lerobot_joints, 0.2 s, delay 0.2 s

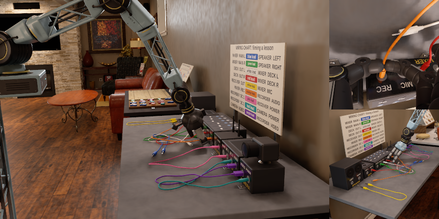R joints 30 65 20 93 -5 3 -101, 852 -139 31, 44 14 -89, 10 97 21, 0, tips 0 -12 156, 30 98 175, 0 9 159, -30 108 170. Torso joints 643. Camera 285 -1398 469, 29 94 -20, 95 -30 -3
{"j1.pos": 29.5, "j2.pos": 64.6, "j3.pos": 20.2, "j4.pos": 93.0, "j5.pos": -4.6, "j6.pos": 2.5, "j7.pos": -100.8, "grip.pos": 0, "thumb_x.pos": 0.0, "thumb_y.pos": -12.0, "thumb_z.pos": 156.3, "index_x.pos": 30.3, "index_y.pos": 97.5, "index_z.pos": 174.6, "middle_x.pos": 0.0, "middle_y.pos": 9.0, "middle_z.pos": 158.7, "ring_x.pos": -30.3, "ring_y.pos": 108.3, "ring_z.pos": 170.1, "t1.pos": 642.5}

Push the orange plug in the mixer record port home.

{"j1.pos": 29.6, "j2.pos": 64.0, "j3.pos": 20.2, "j4.pos": 93.7, "j5.pos": -4.7, "j6.pos": 2.3, "j7.pos": -100.7, "grip.pos": 16, "thumb_x.pos": 0.0, "thumb_y.pos": -25.3, "thumb_z.pos": 159.4, "index_x.pos": 30.3, "index_y.pos": 122.5, "index_z.pos": 158.6, "middle_x.pos": 0.0, "middle_y.pos": 23.7, "middle_z.pos": 160.6, "ring_x.pos": -30.3, "ring_y.pos": 118.3, "ring_z.pos": 162.1, "t1.pos": 642.5}
